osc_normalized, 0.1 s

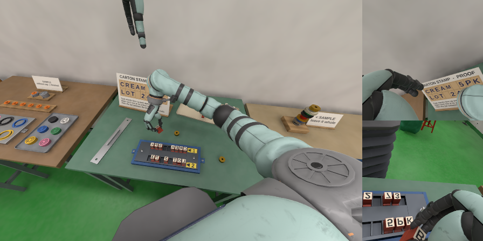R 438 -71 123, -20 -23 -95, -29 94 -16, 13, tips 12 26 104, 20 51 106, 5 51 106. L 462 -73 470, 0 0 -100, -100 0 0, 81, tips 13 10 103, 20 -89 104, 5 -89 105. Base. Head -23 47. Camera 105 -32 571, 58 -27 -77, -39 -92 3

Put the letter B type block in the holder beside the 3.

[-0.102, 0.110, -0.005, -0.029, 0.014, 0.273, 1.00, 0.000, 0.000, 0.000, 0.000, 0.000, 0.000, 0.000, 0.000, 0.000, 0.000, 0.000, 0.000, 0.000, 0.000, 0.000, -1.00, 0.000, 0.000, 0.000, 0.000, 0.000, 0.000, 0.000, 0.000, 0.000, 0.000, 0.000, 0.000, 0.000, 0.000]
